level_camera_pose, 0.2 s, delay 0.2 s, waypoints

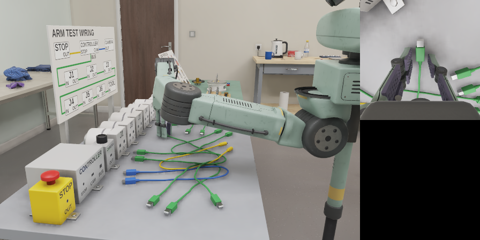R -55 375 1128, 0 100 0, 64 0 77, 30. Base. Camera 398, 0 28 96, 100 0 0
R486594532500600500564500577030 B500500500

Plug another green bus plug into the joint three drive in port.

R486595532500600500564500577000
